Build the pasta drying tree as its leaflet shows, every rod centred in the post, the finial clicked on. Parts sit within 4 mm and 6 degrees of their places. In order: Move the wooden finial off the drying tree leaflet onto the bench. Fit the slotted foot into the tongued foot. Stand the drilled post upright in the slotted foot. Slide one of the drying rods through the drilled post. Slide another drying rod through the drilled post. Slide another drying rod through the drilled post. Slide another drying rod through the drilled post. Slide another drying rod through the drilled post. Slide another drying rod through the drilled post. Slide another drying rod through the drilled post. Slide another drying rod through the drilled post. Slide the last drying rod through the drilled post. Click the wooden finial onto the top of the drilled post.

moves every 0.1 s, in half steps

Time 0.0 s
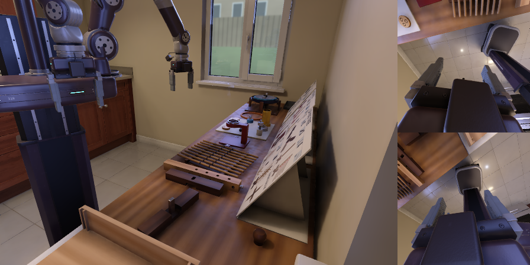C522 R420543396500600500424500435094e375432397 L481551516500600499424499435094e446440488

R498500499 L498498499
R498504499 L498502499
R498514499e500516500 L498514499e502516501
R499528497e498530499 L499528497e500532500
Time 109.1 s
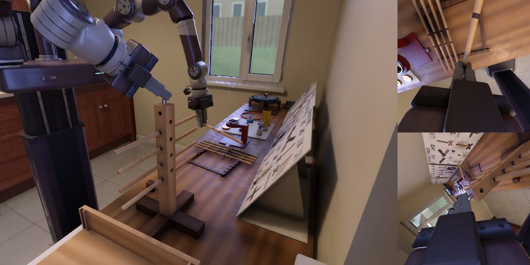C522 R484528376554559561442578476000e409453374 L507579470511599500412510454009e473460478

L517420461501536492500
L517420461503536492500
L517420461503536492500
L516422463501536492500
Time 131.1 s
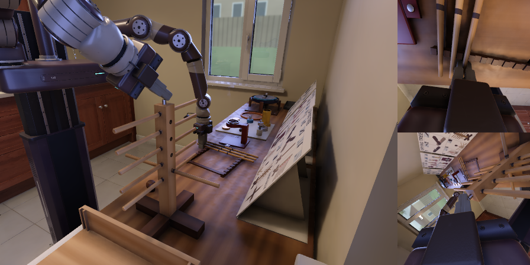C522 R484528376543559568446578467000e411459372 L507618493499600501442500418009e481495494

L498484499e506484500
Re503506503 L496462499e509460499
L479446489
L447444470500498500500
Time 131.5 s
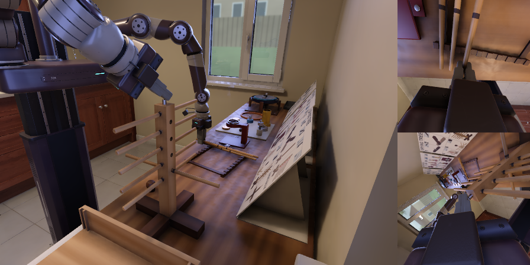C522 R484528376543559568446578467000e411459372 L504610492500600501443501418009e482488494

L418452454499496502500
L405462445499494502500
L408470446497496501500
L420476454499496502500
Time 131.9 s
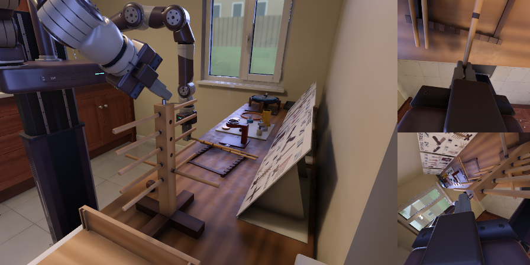C522 R484528376543559568446578467000e411459372 L487602481500600500445500416009e479476484

L428480463
L424480462502496501500
L415476452500496500500
L402472446499494502500
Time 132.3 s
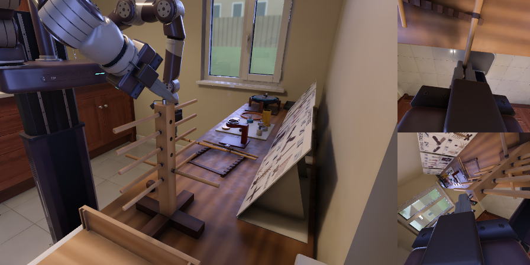C522 R484528376543559568446578467000e411459372 L470597473500600501448501415009e474471473

L399470443497494501500
L400468441497494501500
L402468440497496501500
L405468437497496501500
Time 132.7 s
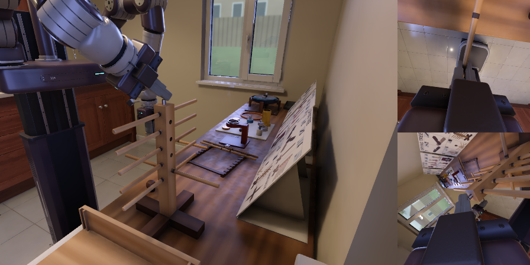C522 R484528376543559568446578467000e411459372 L450591461501600501452501413009e461465455

L412466430
L421464421499498504500
L432462414
L440460408
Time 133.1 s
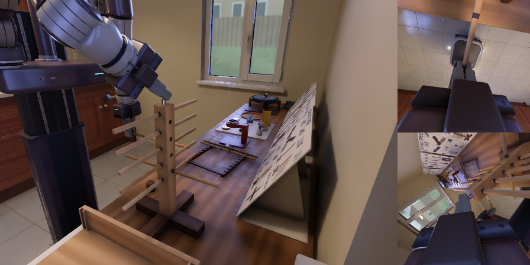C522 R484528376543559568446578467000e411459372 L434583444501600501453501412009e439457440

L446458404
R498510506499500502500 L451458401
L453460402
L453460406
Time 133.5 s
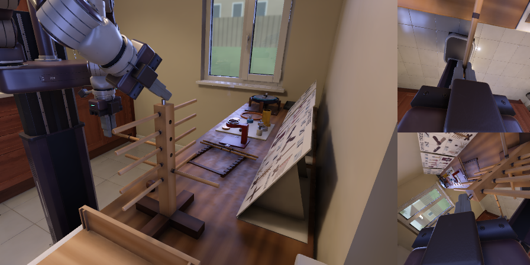C522 R484528376544559568446578467000e411459372 L424575424500600501453501412009e422449435

L457464414
L463468427
L474476447
L484484467
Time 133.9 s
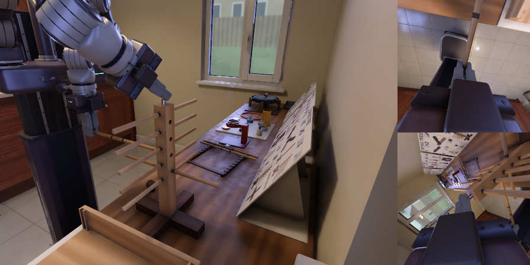C522 R484528376544559568446578467000e411459372 L417569410500600501453501412009e413446434

L492492485
hold
hold
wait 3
L503500505
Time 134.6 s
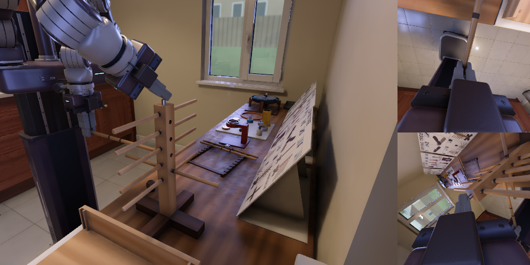C522 R484528376544559568447578467000e411459372 L416568409500600501453500412009e413446434

hold
hold
hold
L509500499
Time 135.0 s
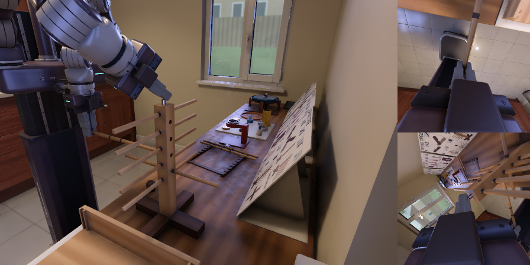C522 R484528376544559568447578467000e411459372 L417569409500600501453500412009e413446434

L516500495
L514500496
hold
hold
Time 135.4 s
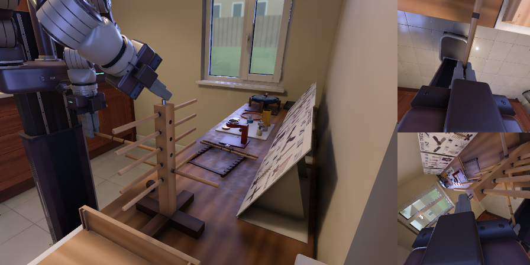C522 R484528376544559568446578467000e411459372 L419569408500600501453500412009e415447434

hold
L504498499
L509496497
L512498496
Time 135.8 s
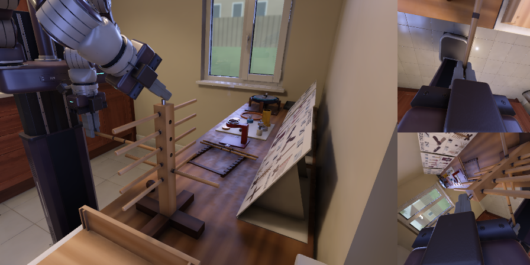C522 R484528376544559568447578467000e411459372 L420568408499600501453500412009e415447434

L512498496
hold
hold
hold
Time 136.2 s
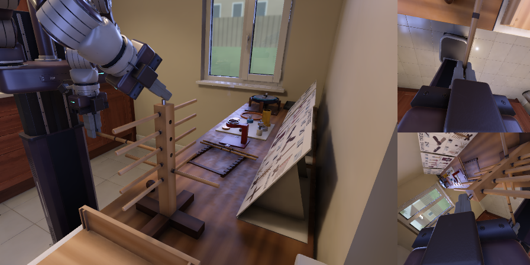C522 R484528376544559568447578467000e411459372 L421568407500600501453501412009e416447434

L520498492
L537500483
L550500477
L553500475501500498500
